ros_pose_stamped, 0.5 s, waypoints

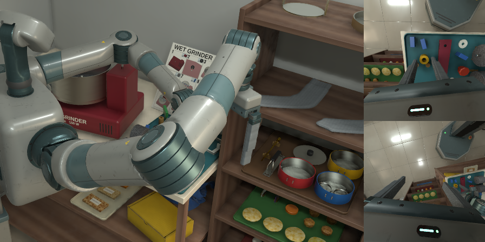R 400 -452 385, 0 0 -100, 0 100 0, 128. L 530 -116 47, 0 0 -100, -51 86 0, 48. Base. Camera -260 -1080 1012, 54 66 -53, 80 -60 7
right_pose: {position: {x: 0.4001, y: -0.4516, z: 0.3854}, orientation: {x: 0.000, y: -1.000, z: -0.001, w: 0.001}}
right_gripper: {position: 0.1280}
left_pose: {position: {x: 0.5295, y: -0.1157, z: 0.0466}, orientation: {x: -0.265, y: 0.964, z: 0.000, w: 0.002}}
left_gripper: {position: 0.0478}
base: {forward: 0.0000, left: 0.0000, turn_left: 0.000}

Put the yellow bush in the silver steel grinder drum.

right_pose: {position: {x: 0.4004, y: -0.4517, z: 0.3853}, orientation: {x: 0.000, y: -1.000, z: -0.001, w: 0.001}}
left_pose: {position: {x: 0.5295, y: -0.1155, z: 0.0207}, orientation: {x: -0.265, y: 0.964, z: 0.001, w: 0.001}}
